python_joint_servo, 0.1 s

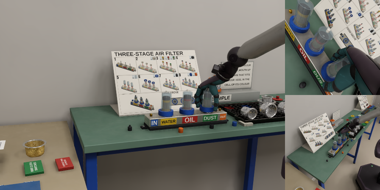R joints -22 12 -1 109 -2 23 3, 509 187 71, -1 -1 -100, 94 34 -1, 64, tips 15 7 125, 21 86 126, 4 87 126, -12 87 122, -27 89 109. Torso joints 585. Base. Camera -502 948 409, 88 -41 -23, -42 -91 2
arm.servo_j([-0.386, 0.215, -0.019, 1.901, -0.037, 0.393, 0.053])
arm.gripper.move(0.064)
arm.move_thumb(0.015, 0.007, 0.125)
arm.move_index(0.021, 0.086, 0.126)
arm.move_middle(0.004, 0.087, 0.126)
arm.move_ring(-0.012, 0.087, 0.122)
arm.move_little(-0.027, 0.089, 0.109)
torso.move(0.585)
base.move(0.000, 0.000, 0.000)

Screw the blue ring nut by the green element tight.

arm.servo_j([-0.012, 0.252, 0.294, 1.861, 0.383, 0.475, -0.710])
arm.move_index(0.021, 0.087, 0.126)
